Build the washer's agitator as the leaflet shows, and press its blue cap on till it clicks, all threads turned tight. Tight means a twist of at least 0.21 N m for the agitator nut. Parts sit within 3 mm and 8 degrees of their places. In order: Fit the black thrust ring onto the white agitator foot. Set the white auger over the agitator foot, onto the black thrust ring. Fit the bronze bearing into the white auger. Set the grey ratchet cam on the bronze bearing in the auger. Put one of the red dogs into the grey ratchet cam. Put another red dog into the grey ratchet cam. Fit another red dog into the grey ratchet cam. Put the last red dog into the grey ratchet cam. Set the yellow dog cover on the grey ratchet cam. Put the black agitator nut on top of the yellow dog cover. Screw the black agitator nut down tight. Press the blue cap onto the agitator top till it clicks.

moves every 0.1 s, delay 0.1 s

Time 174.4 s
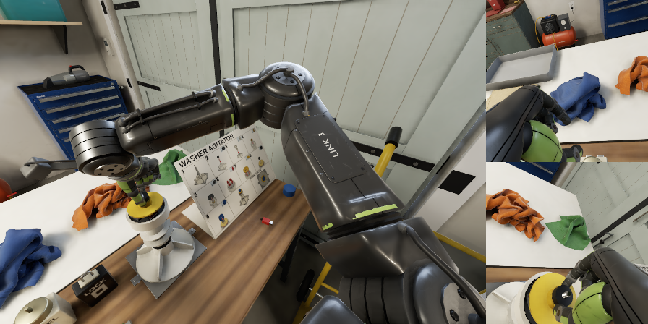C536 R441586333501600500469500595013t514528624i516565625m507545562r490542556l478542551e520526336 L381587288510594532595500469018t515477624i515430626m506457574r490459566l478461560e378549191 E463535

R501499500500506500500
R501499500500506500500
R500499500500506500500
R500499500500506500500e494497496
R501499500500506500500
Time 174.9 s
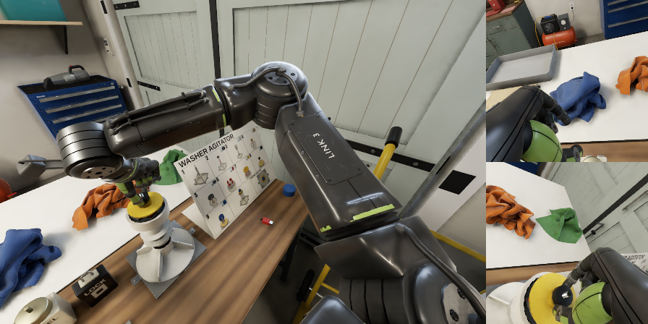C536 R441586333501600500482500598013t514528624i515565625m507545562r490543556l478542551e517525334 L381587288510594532595500469018t515477624i515430626m506457574r490459566l478461560e378549191 E463535

R501499500499507500500
R500499500499507500500
R500499500500506500500
R501499500500506500500
R501499501500506500500t507524492
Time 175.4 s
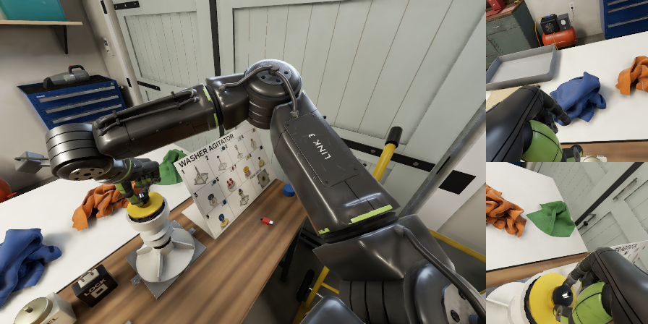C536 R441585333501600501494500600013t514528624i515565625m507545562r490543556l478542551e514524332 L381587288510594532595500469018t515477624i515430626m506457574r490459566l478461560e378549191 E463535

R500499501500506500500
R500499500499507500500
R500499501499507500500
R500499501500506501500
R500499500500506501500
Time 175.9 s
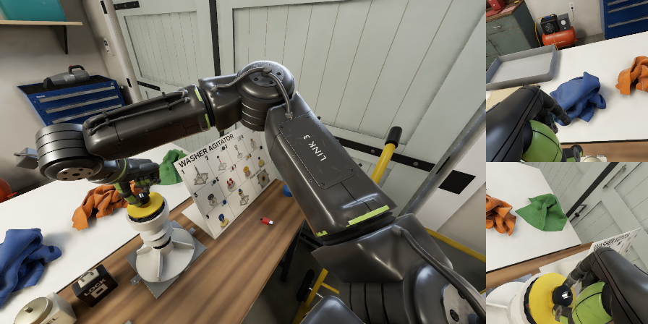C536 R441585333501600500505500600013t515528624i515565625m507545562r490543556l478542551e511525331 L381587288510594532595500469018t515477624i515430626m506457574r490459566l478461560e378549191 E463535

R500499500500506500500
R500499501499506500500
R501499500500499500500
hold
hold
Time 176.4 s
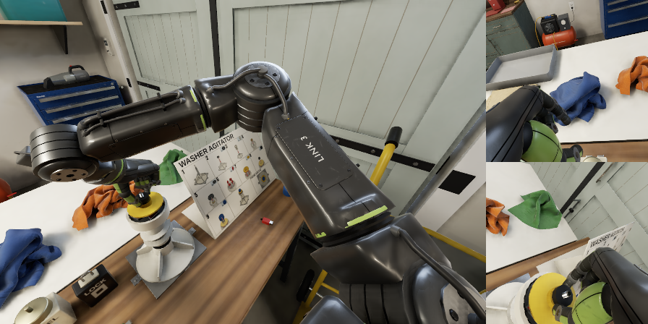C536 R441585333501600501511499599013t516528624i515565625m507545562r490543556l478542551e510525331 L381587288510594532595500469018t515477624i515430626m506457574r490459566l478461560e379549191 E463535

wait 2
R501499500500500500500
hold
Rt504525492
hold
Rt503521493i503482494
Rt501509498i501492498
Rt500499500i500501500
Rt500497500i500503500
Rt501496500i500504500
Rt500493500i500507500m500499504r500498503l501498502
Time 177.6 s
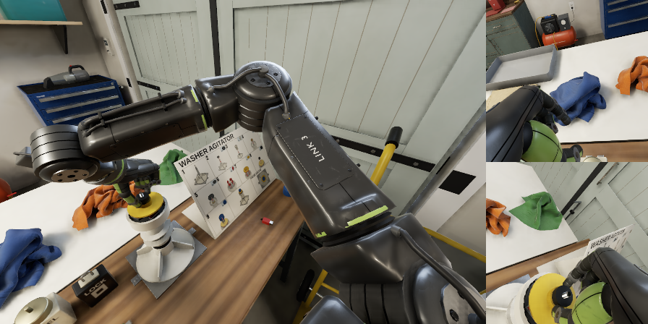C536 R441585333501600501511499599017t515525624i515568625m507545562r490543556l478542551e511525331 L381587288510594532595500469018t515477624i515430626m506457574r490459566l478461560e379549191 E463535

Rt500495500i500505500m500498507r500497504l501498503
Rt499498500m500498507r500498507l500498506
Rm499500506
Rm499500505r500500504l500500503
Rl501500502
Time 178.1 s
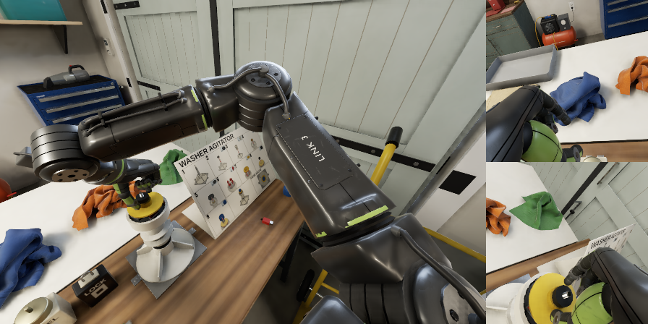C536 R441585333501600501511499599024t515520624i515573625m506543571r490540564l478539557e511525331 L381587288510594532595500469018t515477624i515430626m506457574r490459566l478461560e379549191 E463535

Rr500500502l501500502
hold
R502499500500499500500m500501501
R502499500499488500500
R501499500499473501500
R501499500500464501500
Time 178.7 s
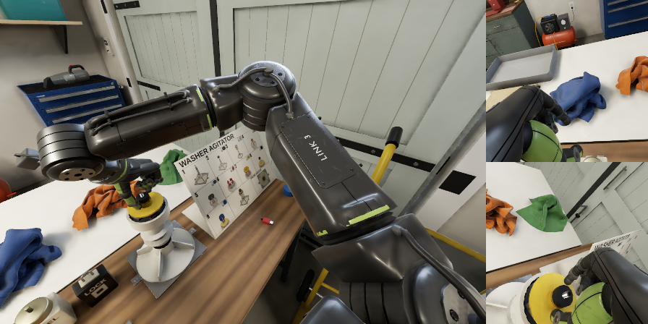C536 R441586333501600500498500600024t515520624i515574625m506543574r490540566l479539559e513525332 L381587288510594532595500469018t515477624i515430626m506457574r490459566l478461560e379549191 E463535

R502499500500462500500e532505514
R502499500500463500500
R501499500500463500500
R501499500499462500500
R502499500499462500500e528514510
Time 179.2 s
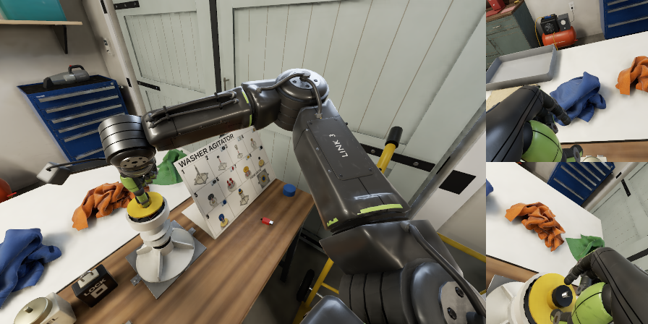C536 R441585333501600500435501576024t515520624i515574625m506544574r490540566l479539559e528528339 L381587288510594532595500469018t515477624i515430626m506457574r490459566l478461560e379548191 E463535

R502499500500463501500
R502499500500463501500
R502499500499462500500
R501499500500463500500
R500499500500475501500
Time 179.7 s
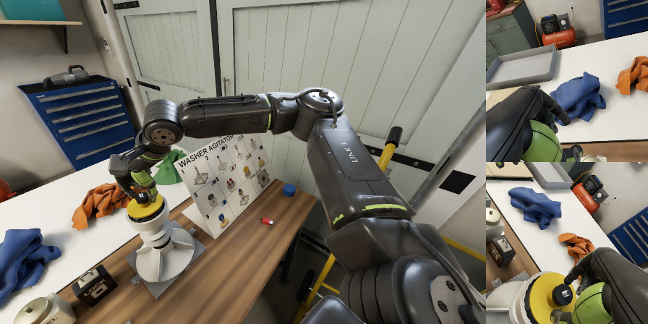C536 R441585333501600499401501517024t515520624i515574625m506544574r490540566l479539559e540537343 L381587288510594532595500469018t515477624i515430626m506457574r490459566l478461560e378549191 E463535

R501499500500489500500
hold
hold
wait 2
Rt500505500i500495500
hold
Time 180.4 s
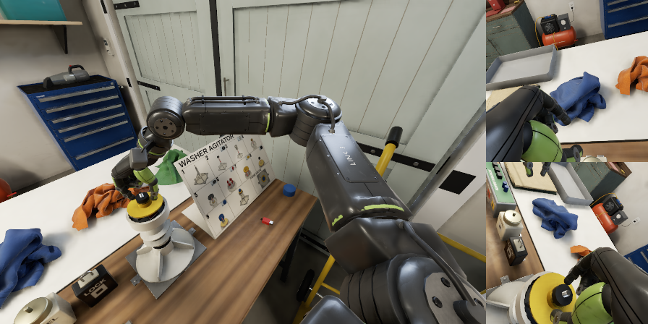C536 R441585333501600499400501500024t515520624i515574625m506544574r490540566l479539559e540541344 L381587288510594532595500469018t515477624i515430626m506457574r490459566l478461560e379548191 E463535

Rt500505500
Rt500505500i500495500
Rt500504500
Rt500504500i500495500
Rt501506498i501493498m500500499
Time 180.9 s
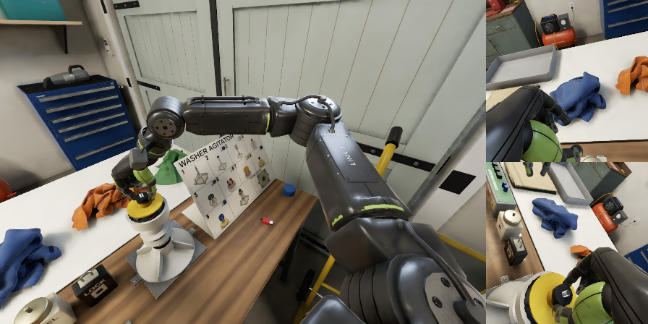C536 R441585333501600499400501501014t515527625i515568626m506544574r490540566l479539559e540541344 L381587288510594532595500469018t515477624i515430626m506457574r490459566l478461560e379548191 E463535

Rt501516495i502484495m500500497r500500497l500500498
Rt502524491i503476491l501500497
Rt502525491m500500497r500500497
R502499500500503501500i504476491m500500497r500500497l501501497e500495499
R501499500500510500500m500500497
R501498500500517500500m500500497r500500497l500500498
R501498500501519500500m500500497r500501497l500500498
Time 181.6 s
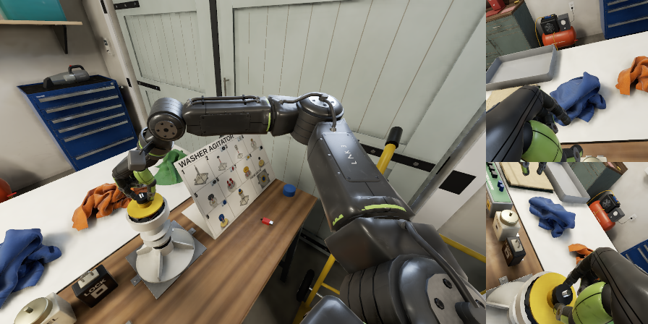C536 R441586333501600499400501507011t514529624i515566625m506544569r490540561l479540555e540539344 L381587288510594532595500469018t515477624i515430626m506457574r490459566l478461560e379549191 E463535

R501499500501519500500
R501498500500519500500t505525491m500500497r500501497l500501498
R501498501500519500500
R501499501500519500500
R501498500500517500500t506525491m500501498r500501499l500501499e491489495
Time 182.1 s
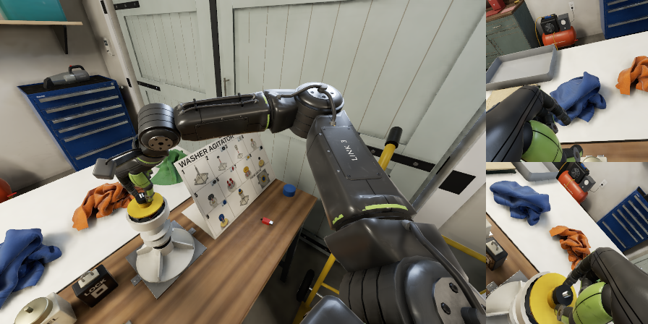C536 R441586333501600499407501537011t513529624i515566625m506544565r490541557l478540552e538534343 L381587288510594532595500469018t515477624i515430626m506457574r490459566l478461560e379549191 E463535

R502498500500513500500
R502498501501509500500
R502499500500507500500
R502499500500507500500
R502498501500507500500
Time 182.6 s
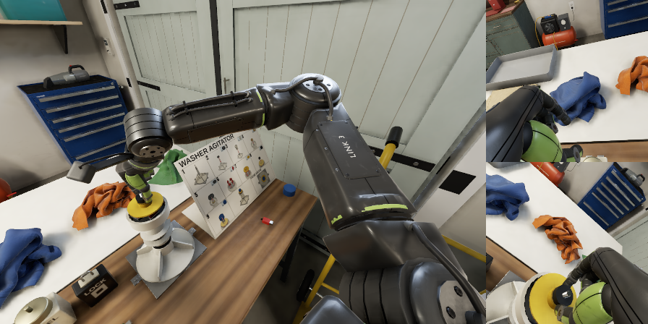C536 R441585333501600499419501559012t512529624i515565625m506545563r490542556l478542551e535531341 L381587288510594532595500469018t515477624i515430626m506457574r490459566l478461560e379548191 E463535

R502498501500506500500
R501499501500506500500t508525491i504477492r499501499
R502499500500507500500
R502498500500507500500
R501499500500507499500
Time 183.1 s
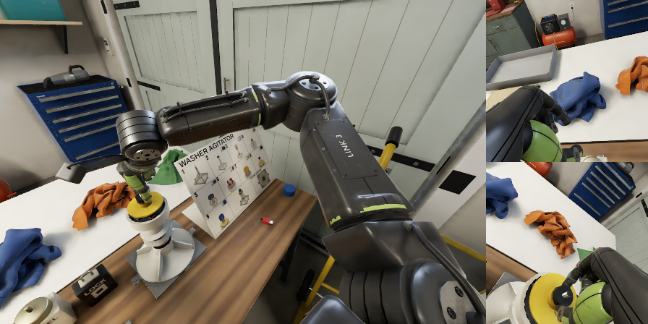C536 R441585333501600499427501568012t512529624i516565625m506545563r490543556l478542551e533530340 L381587288510594532595500469018t515477624i515430626m506457574r490459566l478461560e379548191 E463535

R501499500500507499500t509526491
R502498500501507500500
R502499500501507500500
R502499500500507500500
R502498500500507500500t511526491i503478492
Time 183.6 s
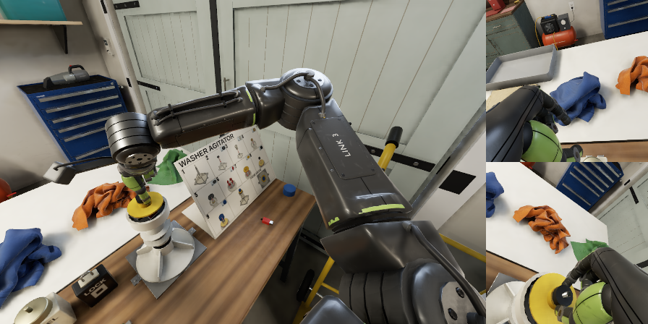C536 R441585333501600500435501576012t512528624i516565625m506545563r489543556l478542551e530528339 L381587288510594532595500469018t515477624i515430626m506457574r490459566l478461560e379548191 E463535

R502499500500506500500
R501499500500506500500
R501499500500507500500e493496497
R501499500500507500500
R501499500500498500500t512526491
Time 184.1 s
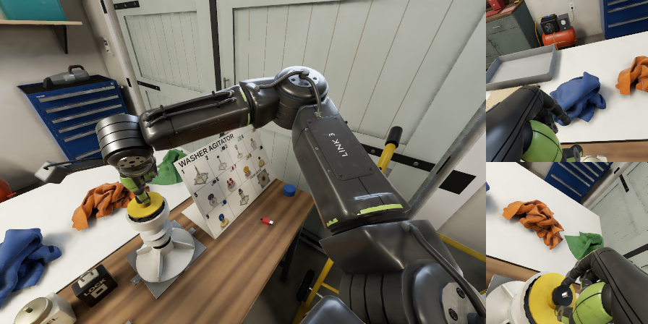C536 R441586333501600499444501583012t512528624i517565625m506545563r489543556l478542551e527527338 L381587288510594532595500469018t515477624i515430626m506457574r490459566l478461560e379548191 E463535

hold
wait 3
Rt508518495i500485495
Rt502504499i500496499
Rt500498500i500501500
Rt501497500i501504500
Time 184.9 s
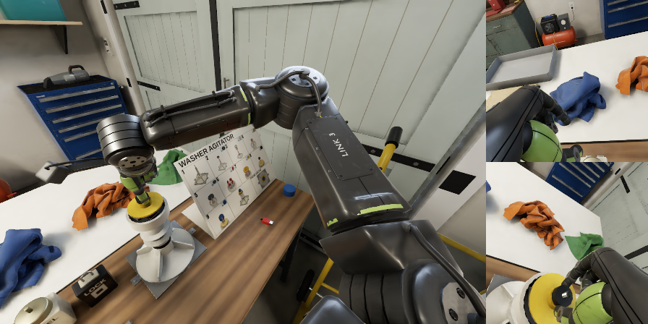C536 R441586333501600499442501582014t512527624i517565625m506545563r489543556l478542551e528527338 L381587288510594532595500469018t515477624i515430626m506457574r490459566l478461560e379549191 E463535

Rt502493500i501507500m500500501r500500501l500500501
Rt502493500i499508500m500499505r500498504l501498503
Rt502496500i498504500m500500506r500499503l501498505
Rm500500506r500499506l500499504
Rt501501500m500500506r500499505l500500502
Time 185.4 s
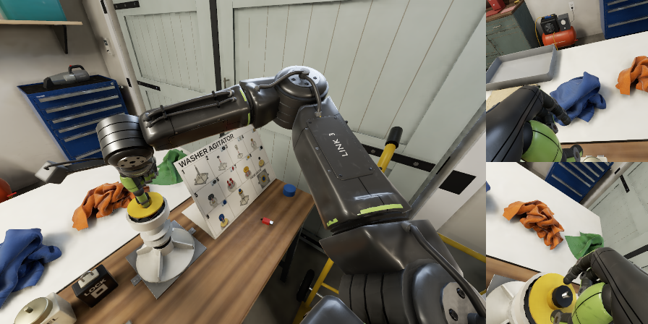C536 R441586333501600499443501582025t515519624i516574625m506544568r490541559l478540555e528527338 L381587288510594532595500469018t515477624i515430626m506457574r490459566l478461560e379549191 E463535

Rt500501500i499500500m500499505r500500504l500500502
Rr500500502
Rr500500502l501500502
hold
Rt500505500i500496500l501499502
hold
Rt500504500i500496500l500500501
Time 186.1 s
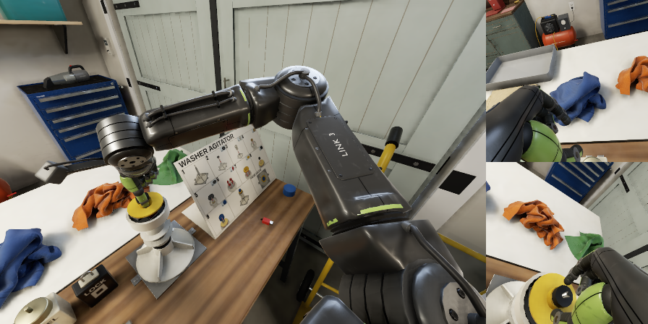C536 R441586333501600499443501582022t515521624i515573625m506543574r490541566l479539559e528527338 L381587288510594532595500469018t515477624i515430626m506457574r490459566l478461560e379549191 E463535

Rt500504500i500496500
Rt500501500i500496500
Rt500499500i500496500
Ri500495500
Rt501509498i501492498l501500499
Rt502521494i503482494m500500497r500500497l501500497
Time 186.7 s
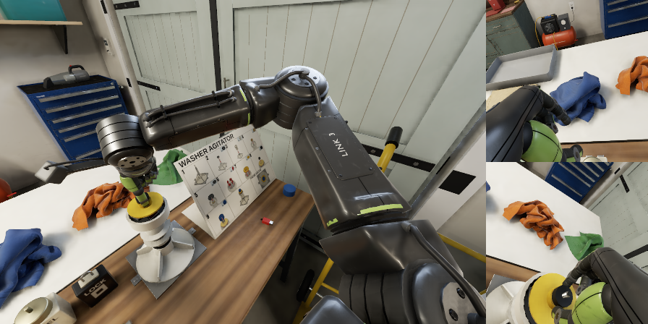C536 R441586333501600499443501582016t515524624i515566626m506543574r490541566l478539560e528527338 L381587288510594532595500469018t515477624i515430626m506457574r490459566l478461560e379549191 E463535

Rt503531489i505473488
R502499499500503500500t503530489i504473488m500500497r500500497l501500497
R501499499500509500500t503530489i501473488m500500497r500500497l501500498
R500498499500515500500t504529489m500500497l500500498
R500498499500518500500t505529489i496474488m500500497r500500497l500500498
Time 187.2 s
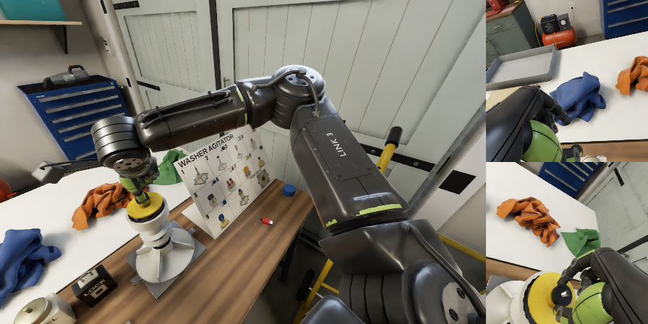C536 R441586333502600499450501587011t514528624i524563625m506543569r490540561l479539555e526527338 L381587288510594532595500469018t515477624i515430626m506457574r490459566l478461560e378549191 E463535

R500499499501519500500t507529489m500500497l500500498
R501499500501519500500t510529489m500500497r500501497l500501498
R504498501500518500500t514529489i501474489m500500497l500501498
R504498501500514500500
R502499500500496500500t516530489m500501498r500501498l500501499
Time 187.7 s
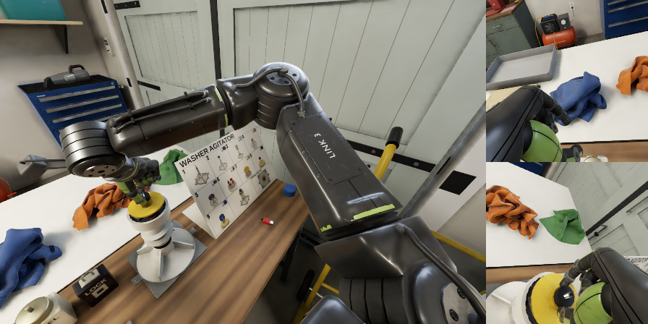C536 R441586333501600500478501598011t508528623i520563625m506544565r490541558l478540552e519525335 L382587288511594532595500469018t515477624i515430626m506457574r490459566l478461560e379549191 E463535

Ri497473488l500501499
hold
Rt514530488r500502499
R502499500500501500500t515531488i502474489m500501500
Rt511522493i502482493r500501500
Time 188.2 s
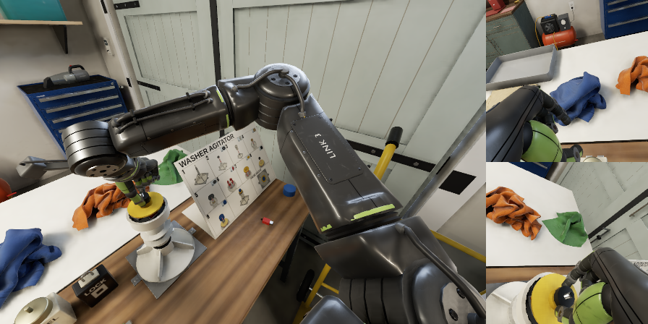C536 R441586333502600500474501597012t512527624i517564625m506545563r490543556l478541551e519526335 L381587288511594532595500469018t515477624i515430626m506457574r490459566l478461560e379549191 E463535

Rt502506499i498494498m500499500r500499500
Rt497498500i495501500m500499500
Rt498496500i499503500r500499500
Rt500494500i499505500m500500501r500499501
Rt502493500i498509500m500499505r500499502l501498503
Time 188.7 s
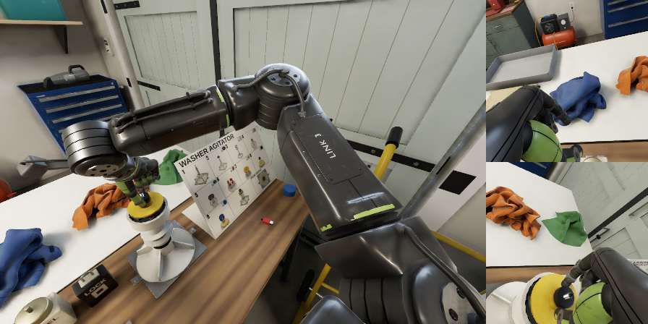C536 R441586333501600500475501597017t511524624i517567625m506544563r490542556l478541551e519526335 L381587288511594532595500469018t515477624i515430626m506457574r490459566l478461560e379549191 E463535

Rt503496500i498505500m500500506r500499506l501498505
R501499499t503499500m500500506r500499505
Rm500500506
Rt501501500m500500505r500500502l500500502
Rr500500502
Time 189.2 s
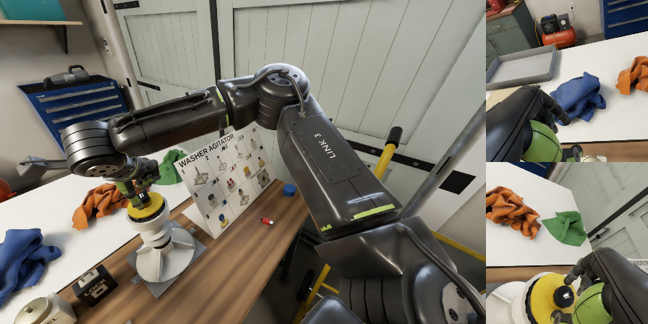C536 R441586333501600500475501597024t514520624i515573625m506543572r491541562l479539556e519526335 L381587288510594532595500469018t515477624i515430626m506457574r490459566l478461560e379549191 E463535

Rl500500502
Rr500500502l500500502
R502498500t501492500i500508500
R502493500500501500500t501480500i500520500r500500502
R504488501500502501500t500481500i500519500
R510486505500504502500
R518486510500507502500
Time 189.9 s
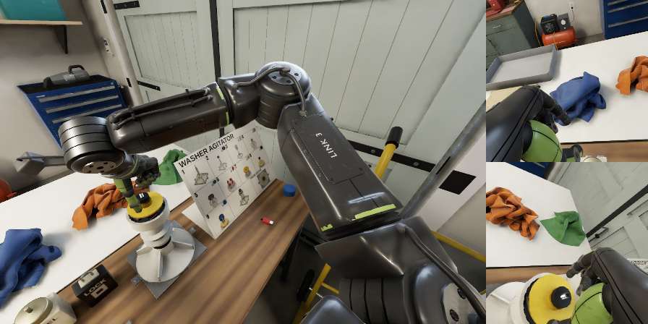C536 R441583333501600499476501597049t515504624i515591626m506544574r491540566l478539559e519525335 L381587288510594532595500469018t515477624i515430626m506457574r490459566l478461560e379549191 E463535

R528490516500511502500e523495504
R536496521499514503500e531498507
R542504524499515504500e535504509
R545510526500516504500e537509510
R546513527501516503500e537511508
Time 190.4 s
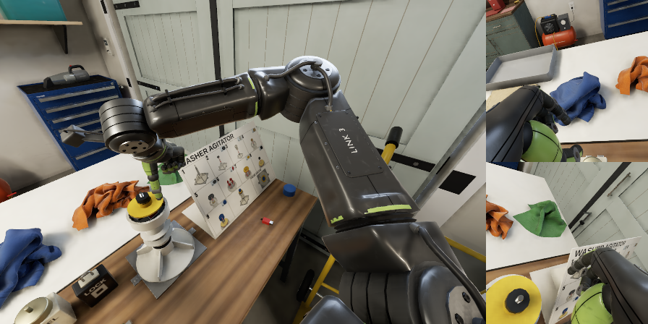C536 R456580342495600499497501600055t515499624i515594625m506544574r491541566l478539559e533524338 L381587288510594532595500469018t515477624i515430626m506457574r490459566l478461560e379548191 E463535

R546514527501516503500e537512506
R545514526500516504500e538513504
R545514526501516504500e538515503
R545514526501516503500e536515501
R545514525501516503500e535514498
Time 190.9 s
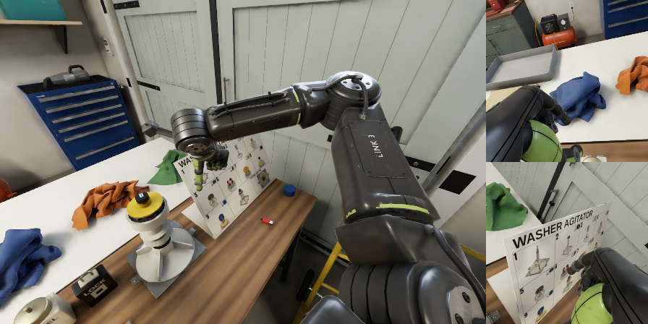C536 R477587355489599502524501597055t515499624i515594625m506544574r491541566l478539559e554531341 L381587288510594532595500469018t515477624i515430626m506457574r490459566l478461560e379548191 E463535

R545515525502516503500
R544514525502516503500
R544514526502516503500
R544515526502516503500
R544516525503516503500e527514491
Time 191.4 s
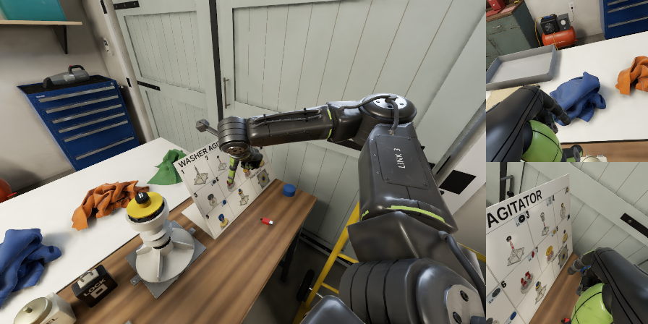C536 R500595369484598509551501586055t515499624i515594625m506544574r491541566l478539559e573540339 L381587288510594532595500469018t515477624i515430626m506457574r490459566l478461560e378549191 E463535

R543517524503516502500e524512491
R542519524503516502500e520514492
R541521523503516502500e516514493
R540523523504516502500e515513493
R539525522504516502500e510511495
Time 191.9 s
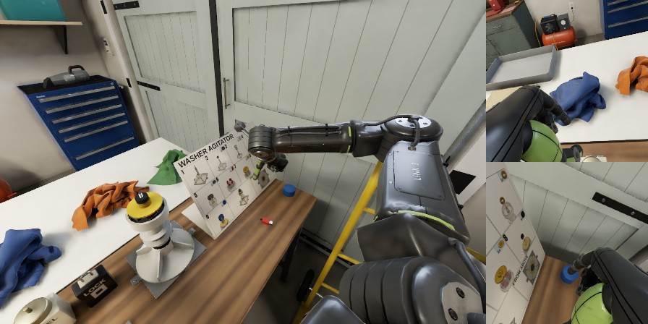C536 R523605384483597518574500567055t515499624i515594625m506544574r491541566l478539559e585548334 L381587288510594532595500469018t515477624i515430626m506457574r490459566l478461560e378549191 E463535

R538527522504516502500e509514496
R537528521504516502500
R535531519504516502500
R531533517503515501500
R525531514503512501500
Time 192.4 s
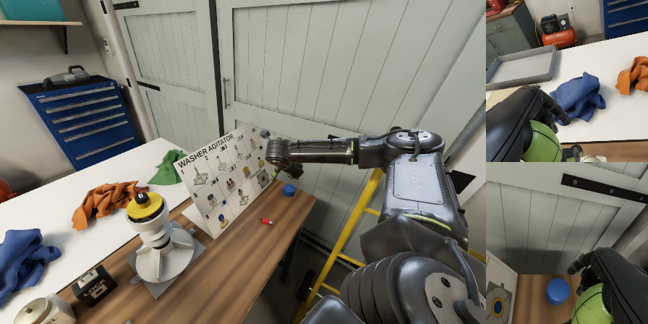C536 R545622397487594530592500540055t515499624i515594625m506544574r491541566l478539559e589555332 L381587288510594532595500469018t515477624i515430626m506457574r490459566l478461560e378549191 E463535

R518526510503510501500e494511505
R511519506502506500500
R506512502501503500500
R503504500
R501501499
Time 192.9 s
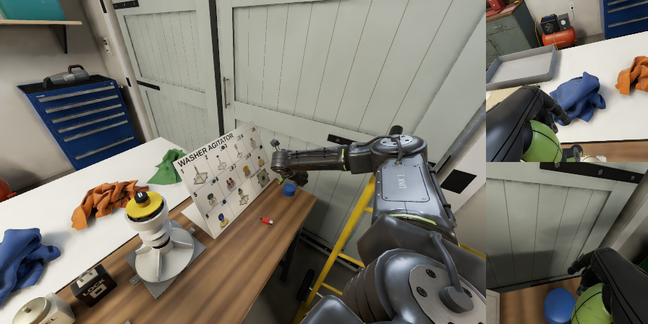C536 R554635403491593535597500526055t515499624i515594625m506544574r491541566l478539559e586558334 L381586288510594532595500469018t515477624i515430626m506457574r490459566l478461560e378548191 E463535

hold
hold
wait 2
R498498498
R497497498
hold
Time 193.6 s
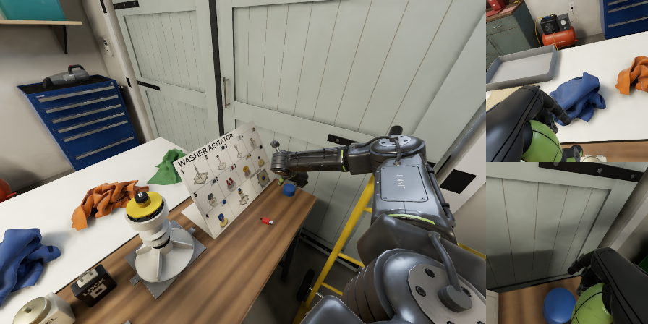C536 R554635403491593535597500525055t515499624i515594625m506544574r491541566l478539559e585558334 L381586288510594532595500469018t515477624i515430626m506457574r490459566l478461560e378548191 E463535

hold
hold
R501504499t500507500i500494500
R502510498
R502517498t500506500i500495500
R501520499t500506500i500495500
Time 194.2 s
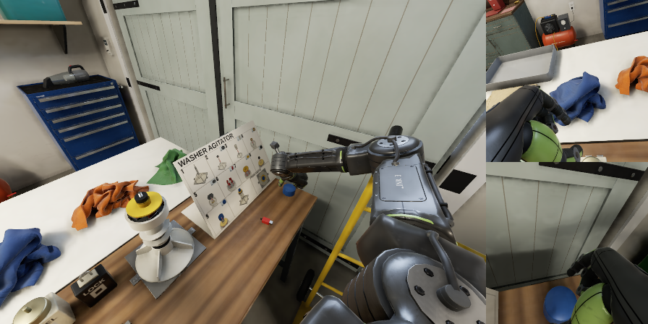C536 R554636403491593535597500525049t515503624i515590625m506544574r491541566l478539559e585559335 L381586288510594532595500469018t515477624i515430626m506457574r490459566l478461560e378548191 E463535

R500517499t500506500i500495500
R500511499t500505500i500495500
R500505498t500505500i500495500
Ri500495500
Rt500503500i500495500
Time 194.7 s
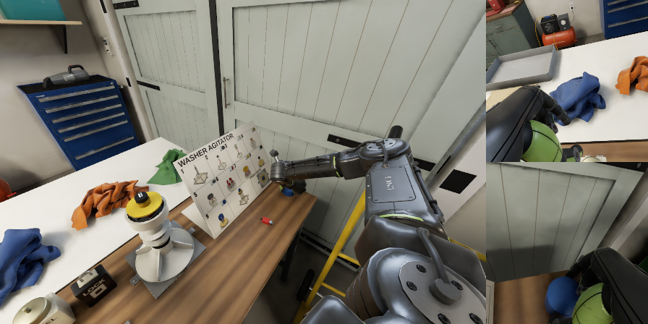C536 R554645403491593535597500525036t515512624i515582625m506544574r491541566l478539559e582562336 L381586288510594532595500469018t515477624i515430626m506457574r490459566l478461560e378548191 E463535

Rt500503500i500495500
Rt500505500i500495500
Rt501516498i501485498m500500498r499500498l501500498
Rt503526495i503475494m500500497r500500497
Rt502528494i503473493m500500497r500500497l501501497
Rt502530493i503471492m500500497r500500497
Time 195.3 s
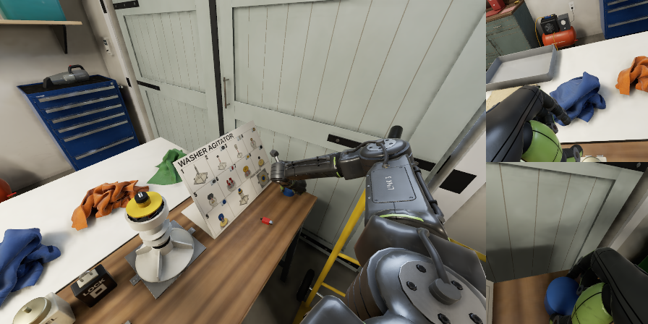C536 R554645403491593535597500525030t515515624i515577625m506544572r490540564l479539557e582562336 L381586288510594532595500469018t515477624i515430626m506457574r490459566l478461560e378548191 E463535

Rm500500497r500500497l500500498
R500497499t503530493m500500497r500500497l500500498
R500492499m500500497r500500497l500500498
R500485499500499500500
R500474499500497500500m500500497r500501497l500501498
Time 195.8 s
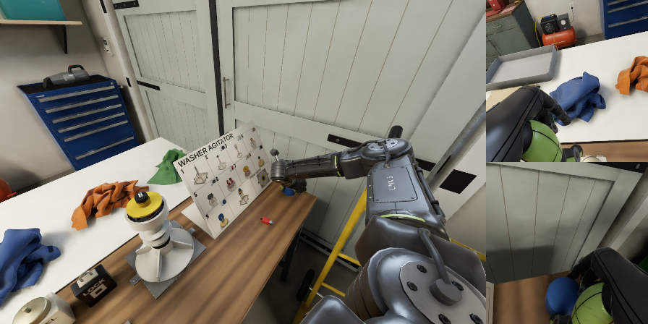C536 R554643403491593535597500525030t515516624i514577625m506544567r490540559l479540554e583561336 L381586288510594532595500469018t515477624i515430626m506457574r490459566l478461560e378548191 E463535

R500463499500495500500
R500452499500493500500
R501446499500492500500t502530493m500501498r499501499l500501499
R501444500500491500500
R500444500500490500500
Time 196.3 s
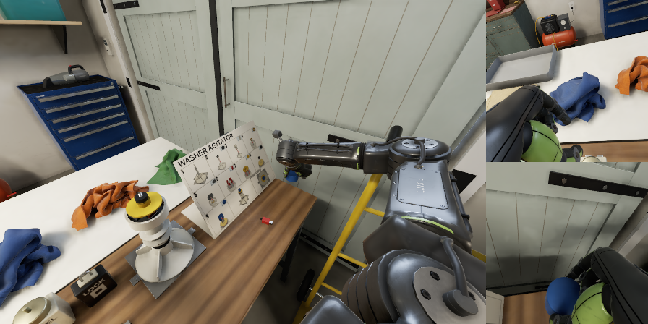C536 R554621403487593533593500536030t515516624i514577625m506545563r490542557l478542552e592557330 L381586288510594532595500469018t515477624i515430626m506457574r490459566l478461560e378548191 E463535

R500444499500490500500
R500444499500490500500
R500443499500490500500
R500443499501490500500
R497444497501490500500e501492498
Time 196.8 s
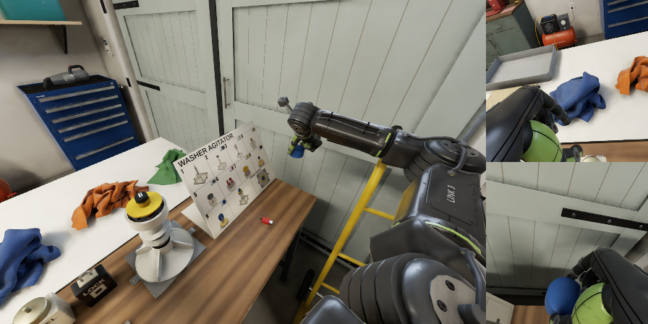C536 R554591403480593530585501553031t514516624i514577625m506545563r490542556l478542551e599556324 L381586288510594532595500469018t515477624i515430626m506457574r490459566l478461560e378548191 E463535

R494446495500490500500e499490500
R487449491500490500500e495489504
R479455487500490500500e492488506
R470462481500490500500
R464470477500490500500
